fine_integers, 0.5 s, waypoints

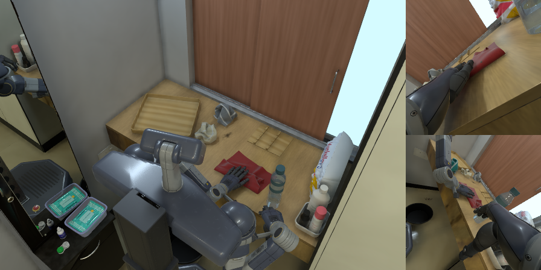R 287 -234 933, 15 14 -98, 71 67 21, 96, tips 15 -12 123, 21 106 124, 4 106 125, -13 107 122, -28 104 102. L 491 24 757, 43 0 -90, -90 0 -43, 30, tips 55 -104 74, 26 -144 96, 4 -154 102, -18 -144 98, -40 -123 85. Base. Camera -453 -498 2235, 55 43 -72, 60 -80 -1
28741,-23391,93309,12050,27977,2898,9600,1495,-1205,12306,2109,10564,12424,397,10632,12532,-1253,10668,12163,-2814,10436,10223,49093,2400,75665,-19730,19792,-4441,3027,5547,-10382,7380,2637,-14424,9641,402,-15394,10180,-1774,-14442,9793,-3978,-12318,8489,0,0,0

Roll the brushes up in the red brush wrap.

28769,-23396,93303,12051,27977,2901,9600,1492,-1200,12307,2112,10562,12425,393,10631,12533,-1256,10666,12164,-2816,10434,10224,49735,2384,75544,-19826,19895,-4251,2824,5530,-10384,7482,2739,-14399,9672,488,-15360,10066,-1780,-14462,9835,-3974,-12313,8496,1,1,2
